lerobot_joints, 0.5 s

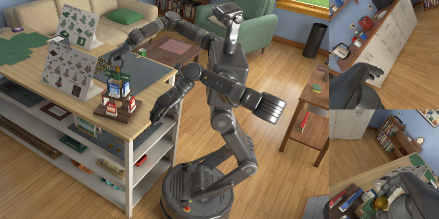R joints 105 30 -100 90 68 -70 67, 579 -112 308, 1 0 -100, 100 -4 1, 25, tips 12 26 124, 25 65 125, 7 68 126, -10 43 56, -22 42 51. L joints 49 120 -22 133 94 -77 59, 277 430 415, 0 0 -100, -86 -51 0, 96, tips 15 12 123, 21 -106 124, 4 -106 125, -13 -107 122, -28 -104 102. Torso joints 357. Base. Camera 265 1403 1183, 1 -80 -60, -100 -7 7
{"right_j1.pos": 104.6, "right_j2.pos": 30.4, "right_j3.pos": -99.6, "right_j4.pos": 90.0, "right_j5.pos": 68.1, "right_j6.pos": -70.5, "right_j7.pos": 67.3, "right_grip.pos": 26, "right_thumb_x.pos": 11.6, "right_thumb_y.pos": 26.4, "right_thumb_z.pos": 124.2, "right_index_x.pos": 25.0, "right_index_y.pos": 65.3, "right_index_z.pos": 125.3, "right_middle_x.pos": 6.9, "right_middle_y.pos": 67.6, "right_middle_z.pos": 126.3, "right_ring_x.pos": -10.1, "right_ring_y.pos": 43.1, "right_ring_z.pos": 55.7, "right_little_x.pos": -21.9, "right_little_y.pos": 41.8, "right_little_z.pos": 51.1, "left_j1.pos": 49.0, "left_j2.pos": 120.2, "left_j3.pos": -21.6, "left_j4.pos": 132.7, "left_j5.pos": 94.2, "left_j6.pos": -77.4, "left_j7.pos": 58.9, "left_grip.pos": 100, "left_thumb_x.pos": 15.0, "left_thumb_y.pos": 12.0, "left_thumb_z.pos": 123.1, "left_index_x.pos": 21.1, "left_index_y.pos": -105.7, "left_index_z.pos": 124.2, "left_middle_x.pos": 4.0, "left_middle_y.pos": -106.2, "left_middle_z.pos": 125.3, "left_ring_x.pos": -12.5, "left_ring_y.pos": -106.9, "left_ring_z.pos": 121.5, "left_little_x.pos": -28.1, "left_little_y.pos": -104.4, "left_little_z.pos": 102.2, "t1.pos": 356.7, "forward.pos": 0.0, "left.pos": 0.0, "turn_left.pos": 0.0}

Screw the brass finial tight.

{"right_j1.pos": 104.3, "right_j2.pos": 31.0, "right_j3.pos": -99.2, "right_j4.pos": 89.8, "right_j5.pos": 69.1, "right_j6.pos": -69.2, "right_j7.pos": 63.5, "right_grip.pos": 45, "right_thumb_x.pos": 12.7, "right_thumb_y.pos": 17.9, "right_thumb_z.pos": 124.0, "right_index_x.pos": 23.4, "right_index_y.pos": 77.6, "right_index_z.pos": 125.8, "right_middle_x.pos": 6.9, "right_middle_y.pos": 75.8, "right_middle_z.pos": 125.7, "right_ring_x.pos": -10.1, "right_ring_y.pos": 42.1, "right_ring_z.pos": 59.7, "right_little_x.pos": -21.9, "right_little_y.pos": 40.8, "right_little_z.pos": 54.1, "left_j1.pos": 49.0, "left_j2.pos": 120.2, "left_j3.pos": -21.5, "left_j4.pos": 132.7, "left_j5.pos": 94.2, "left_j6.pos": -77.4, "left_j7.pos": 58.9, "left_grip.pos": 100, "left_thumb_x.pos": 15.0, "left_thumb_y.pos": 12.0, "left_thumb_z.pos": 123.1, "left_index_x.pos": 21.1, "left_index_y.pos": -105.7, "left_index_z.pos": 124.2, "left_middle_x.pos": 4.0, "left_middle_y.pos": -106.2, "left_middle_z.pos": 125.3, "left_ring_x.pos": -12.6, "left_ring_y.pos": -106.9, "left_ring_z.pos": 121.5, "left_little_x.pos": -28.2, "left_little_y.pos": -104.4, "left_little_z.pos": 102.2, "t1.pos": 356.7, "forward.pos": -0.1, "left.pos": -0.2, "turn_left.pos": 0.0}
